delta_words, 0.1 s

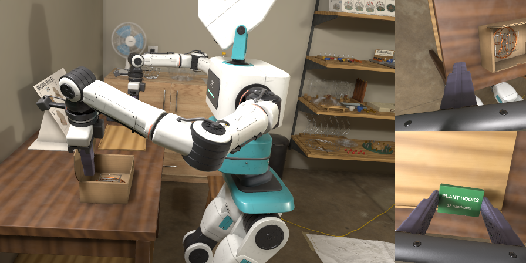R -253 503 1575, 0 100 0, -2 0 100, 74. L -243 417 819, -3 94 34, -8 -34 94, 0. Base. Camera 604, 3 33 94, 100 -9 0

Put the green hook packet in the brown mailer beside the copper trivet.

R up 18 near 32 cw 6 close 8 L right 0 B500500500
